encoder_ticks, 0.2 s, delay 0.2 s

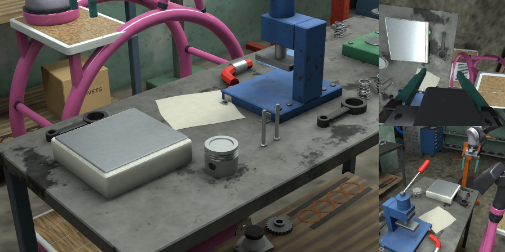R joints -73 20 -1 102 -18 69 52, 390 412 315, 0 0 -100, 0 -100 0, 80. Camera 1138 1729 756, -56 -69 -46, -77 64 -3
1221,2271,2031,3207,1840,2831,2640,80

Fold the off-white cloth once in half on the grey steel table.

1195,2266,2045,3245,1833,2756,2658,72
